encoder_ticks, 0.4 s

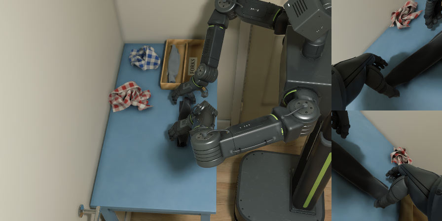R joints 89 29 -121 110 -145 61 -80, 501 -63 817, 0 0 -100, 99 12 0, 70, tips 12 -2 105, 18 81 106, 3 81 105, -10 81 102, -23 81 89. L joints 91 33 -124 117 34 -69 112, 481 110 817, 0 0 -100, -99 -11 0, 70, tips 13 2 105, 18 -80 105, 3 -81 105, -11 -81 102, -23 -81 89. Torso joints 699. Base. Camera 271 971 2154, 18 -58 -79, -98 -20 -8
3064,2373,674,3298,397,2737,1134,70,12,-2,105,18,81,106,3,81,105,-10,81,102,-23,81,89,3082,2427,638,3374,2431,1268,3323,70,13,2,105,18,-80,105,3,-81,105,-11,-81,102,-23,-81,89,699,0,0,2048

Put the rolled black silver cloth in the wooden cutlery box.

3033,2363,666,3272,366,2726,1146,70,12,-2,105,18,81,106,3,81,105,-10,81,102,-23,82,89,3047,2415,634,3345,2402,1277,3333,70,13,2,105,18,-80,105,3,-80,105,-10,-81,102,-23,-81,89,699,0,0,2048
